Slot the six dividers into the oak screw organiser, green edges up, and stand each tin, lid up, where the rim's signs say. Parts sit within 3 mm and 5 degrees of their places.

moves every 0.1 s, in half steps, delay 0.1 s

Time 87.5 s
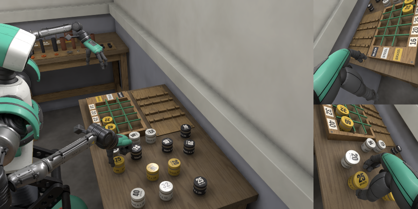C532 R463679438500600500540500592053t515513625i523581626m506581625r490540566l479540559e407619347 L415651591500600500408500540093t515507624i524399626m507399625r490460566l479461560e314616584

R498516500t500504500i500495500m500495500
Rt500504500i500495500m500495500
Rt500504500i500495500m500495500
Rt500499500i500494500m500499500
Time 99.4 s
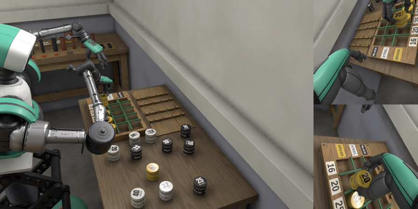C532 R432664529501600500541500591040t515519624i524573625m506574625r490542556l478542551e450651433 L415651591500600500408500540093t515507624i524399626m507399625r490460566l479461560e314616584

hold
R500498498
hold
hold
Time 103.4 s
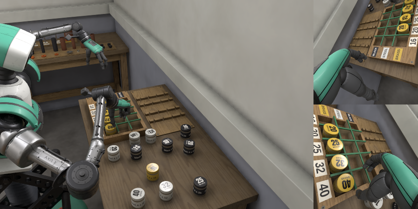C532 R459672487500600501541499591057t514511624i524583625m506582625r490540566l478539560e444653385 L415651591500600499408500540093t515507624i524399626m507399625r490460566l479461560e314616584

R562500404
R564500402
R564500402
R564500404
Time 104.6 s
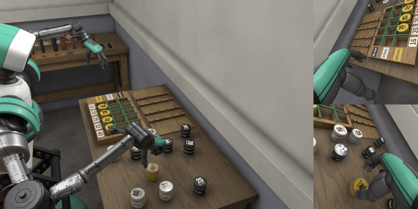C532 R494674431500600500541500591057t514511624i524583625m506582625r490540566l478539560e423639355 L415651591500600500408500540093t515507624i524399626m507399625r490460566l479461560e314616584

Re502494500
R500500500
hold
hold
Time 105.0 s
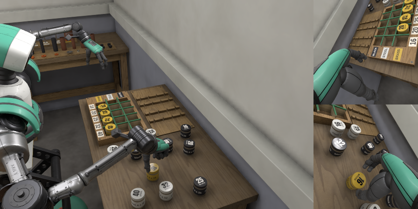C532 R496675428500600500541500591057t514511624i524583625m506582625r490540566l478539560e423639355 L415651591500600499408500540093t515507624i524399626m507399625r490460566l479461560e314616584

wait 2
R500500502
hold
R500500502
hold
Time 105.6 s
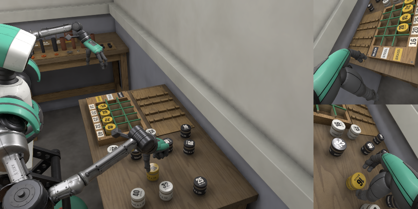C532 R496675428500600500541500591057t514511624i524583625m506582625r490540566l478539560e423639355 L415651591500600500408500540093t515507624i524399626m507399625r490460566l479461560e314616584

hold
R498514498
R498530498t501503500i500497500m500497500
R500536498t501505500i500495500m500495500
R500530498
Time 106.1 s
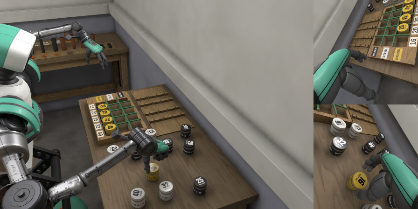C532 R496678428500600500541500591056t515511624i524582625m506582625r490540566l478539560e423639354 L415651591500600500408500540093t515507624i524399626m507399625r490460566l479461560e314616584

R500516500t500504500i500495500m500495500
R498506500t500504500i500495500m500495500
Rt500504500i500495500m500495500
Rt500504500i500495500m501500500
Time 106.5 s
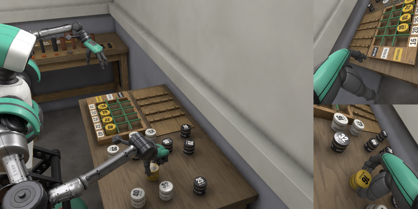C532 R496682428500600500541500591045t515516624i524576625m506576625r490540566l478539560e422639354 L415651591500600500408500540093t515507624i524399626m507399625r490460566l479461560e314616584

Rt500501500i499499500m500499500
Rt500509499i499497500m500496499r500500499l501501499
R500496500t501516497i499493499m500492498r500500497l501500497
R500482500t502521496i499490498m500490497
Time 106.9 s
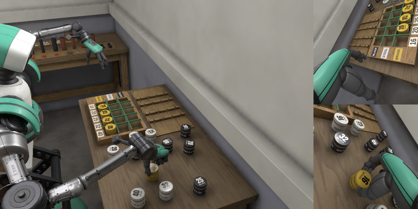C532 R496682428500600500541500591042t515517625i524574626m506574625r490540566l479539560e422639354 L415651591500600500408500540093t515507624i524399626m507399625r490460566l479461560e314616584

R500462502r500500497l501500497
R495438512t502521496i499488498m500488497r500500497l501500497
R485422527
R469426553r500500497l500500498
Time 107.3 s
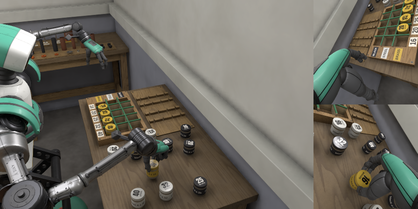C532 R496675429500600500541500591040t515519624i524573626m506573625r490540562l479539556e423639355 L415651591500600500408500540093t515507624i524399626m507399625r490460566l479461560e314616584

R452442576t502521495r500500497l500500498
R443466593e532510527
R440484599r500501498l500501498e535514534
R438494598500500502500e538518540
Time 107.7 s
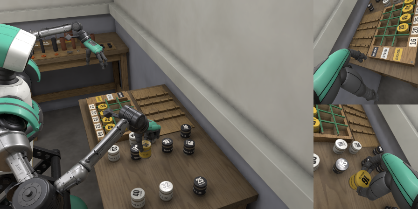C532 R487663443500600500541500591039t515519625i525573626m506573625r490540559l479539553e428640359 L415651591500600500408500540093t515507624i524399626m507399625r490460566l479461560e314616584

R438498598
R438500598r500501499l500501499
R438498600
R438498600
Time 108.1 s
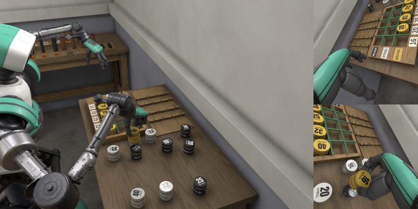C532 R475663463500600499541501591039t515519624i525573626m506573625r490541558l479540552e436645368 L415651591500600500408500540093t515507624i524399626m507399625r490460566l479461560e314616584

R438498598r499501499l500501499
R438498598
R438498598
R438498598r500502499e533502594
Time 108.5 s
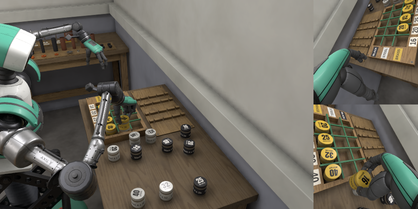C532 R463663483499600499541501591039t515519624i525573626m506573625r490542557l478542551e446649384 L415651591500600500408500540093t515507624i524399626m507399625r490460566l479461560e314616584

R440500599e529498597
R440498599e522496601
R438500598
R438498598
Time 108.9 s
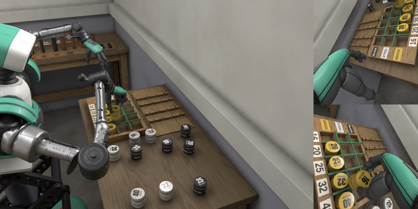C532 R451663504499600499541501591039t515519624i525573626m506573625r490543556l478542551e452649404 L415651591500600500408500540093t515507624i524399626m507399625r490460566l479461560e314616584

R438498596
R438498596
R440498597
R443504593
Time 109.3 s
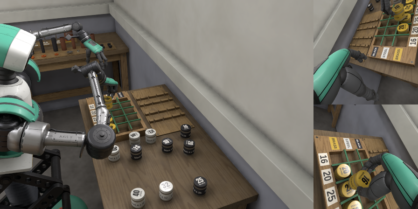C532 R439663524499600499541501591039t515519624i525573626m506573625r490543556l478542551e452647426 L415651591500600500408500540093t515507624i524399626m507399625r490460566l479461560e314616584

R447506585e476486582
R459508566
R471506547
R486504525
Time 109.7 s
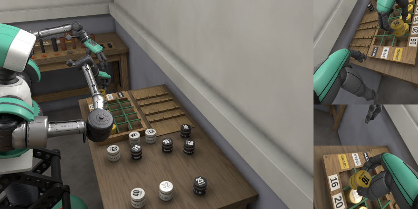C532 R428664541499600499541501591039t515519624i525573626m506573625r490543556l478542551e448645444 L415651591500600500408500540093t515507624i524399626m507399625r490460566l479461560e314616584

hold
hold
hold
hold
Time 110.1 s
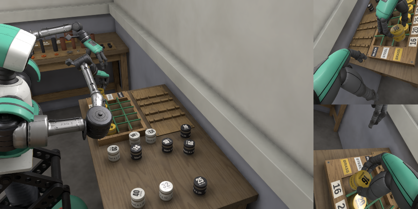C532 R426665545499600500541500591039t515519624i525573626m506573625r490543556l478542551e446645447 L415651591500600500408500540093t515507624i524399626m507399625r490460566l479461560e314616584

R500510500
R498522500
R498536500
R500542500
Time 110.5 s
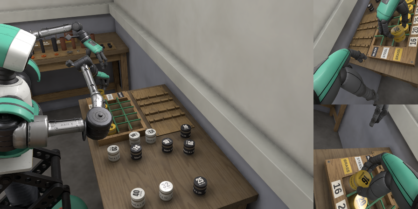C532 R426667545499600500541501591039t515519624i525573626m506573625r490543556l478542551e446646446 L415651591500600500408500540093t515507624i524399626m507399625r490460566l479461560e314616584

R500546500
R500544500
R500536500
R500528498t502516497i498492498m499492498
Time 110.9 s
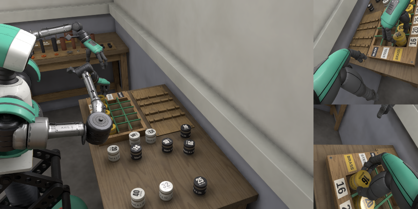C532 R426676545499600500541500591039t515519624i525573626m506573625r490543556l478542551e446650445 L415651591500600500408500540093t515507624i524399626m507399625r490460566l479461560e314616584

R500514500t501506499i499497499m500497499
R500506500t500499500i500501500m500501500
R500502500i501501500
Rt500499500i500502500m500502500
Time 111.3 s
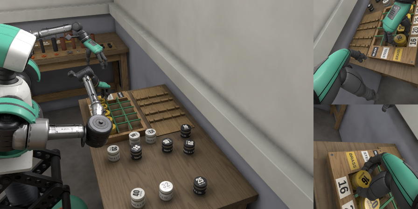C532 R426680545499600500541500591042t516517625i524573626m506573625r490543556l478542551e445652444 L415651591500600500408500540093t515507624i524399626m507399625r490460566l479461560e314616584

Rt500498500i500503500m500503500
Rt500495500i500507500m500506500r500499501l500499501
Rt500493500i500508500m500507500r500499502
Rt499496500r500499505l500499504
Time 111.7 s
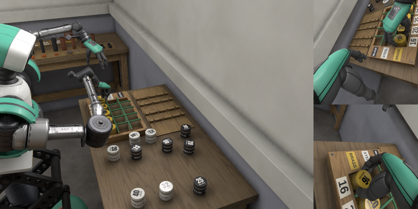C532 R426680545499600500541500591048t516515625i525577626m506577626r490543556l478542551e445652444 L415651591500600500408500540093t515507624i524399626m507399625r490460566l479461560e314616584

Rr500497505l501499504
R500492500i499500500r500498506l501499506
R500472498r500499504
R505454486r500500504l500499504e511476495
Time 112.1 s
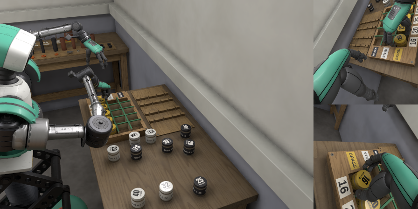C532 R426680545499600500541500591057t515510625i524583626m506582626r490540562l478540555e445652444 L415651591500600500408500540093t515507624i524399626m507399625r490460566l479461560e314616584

R519456454r500500502l500500502e522480462
R534470419r500500502
R542486398
R543496392
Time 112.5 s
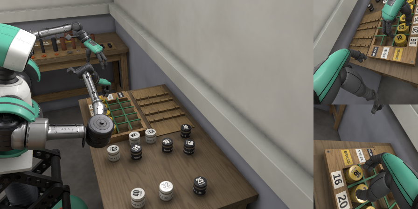C532 R430672537500600500541500591057t515511625i524582626m506582626r490540565l478539559e449649437 L415651592500600499408500540093t515507624i524399626m507399625r490460566l479461560e314616584

R543500390
R543502392498498500500
R545502392e500500379
R545500390
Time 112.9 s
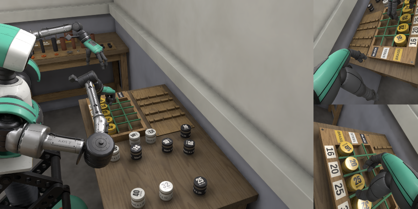C532 R438671515500600501541500591057t515511625i524582626m506582626r490540566l478539559e452652415 L415651591500600499408500540093t515507624i524399626m507399625r490460566l479461560e314616584

R545500390
R543500392
R543500392
R545500392
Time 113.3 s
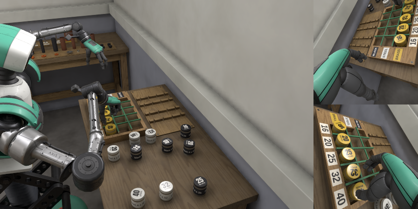C532 R447672492500600500541500591057t515511625i524582626m506582626r490540566l478539559e448651390 L415651591500600499408500540093t515507624i524399626m507399625r490460566l479461560e314616584

R545500392
R545500392
R545500394
R545500394
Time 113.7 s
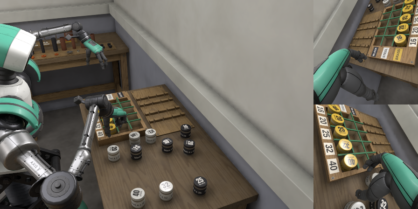C532 R456672470500600500541500591057t515511625i524582626m506582626r490540566l478539559e435645367 L415651591500600499408500540093t515507624i524399626m507399625r490460566l479461560e314616584

R545500392
R545500392
R543500392
R545500392
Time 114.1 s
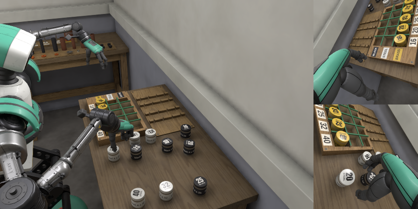C532 R464672448500600500540500592057t515511625i524582626m506582626r490540566l478539559e418633351 L415651591500600499408500540093t515507624i524399626m507399625r490460566l479461560e314616584

R545500392
R545500392500500500500e447462483
R545500392e459478488
R543502394
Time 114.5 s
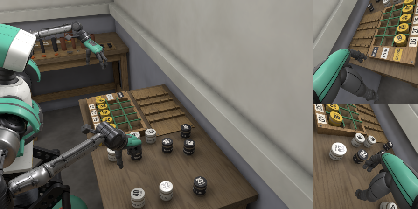C532 R473672426500600500540500591057t515511625i524582626m506582626r490540566l478539559e405622346 L415651591500600499408500540093t515507624i524399626m507399625r490460566l479461560e314616584

R540508397
R537514405
R531514425498500498500
R521512448
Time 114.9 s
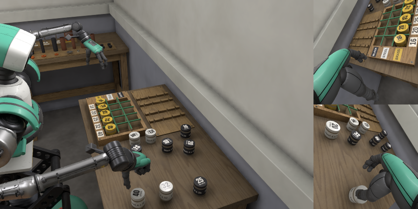C532 R481673406500600501540500592057t515511625i524582626m506582626r490540566l478539559e400620344 L415651591500600500408500540093t515507624i524399626m507399625r490460566l479461560e314616584

R510506475
R503502492
hold
hold
R500514502
